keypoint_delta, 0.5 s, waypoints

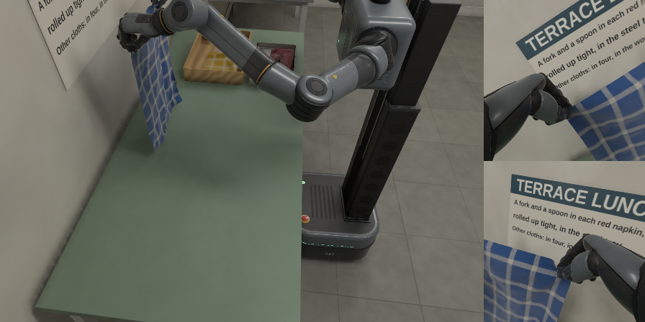R -274 511 1179, -42 79 -44, -90 -44 7, 0, tips 17 40 125, 24 53 125, 6 48 125, -14 43 56. L -298 506 902, -43 88 22, 89 45 -7, 0, tips 15 -37 124, 24 -51 125, 6 -47 124, -14 -42 57. Base. Camera 963, 1 73 68, 100 -1 0

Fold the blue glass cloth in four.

R492502500496498502496497502t503523491i499488495m500491495r500500500 L491500501500501497492496498t503478492i499512495m500508496r500501500 B500500500
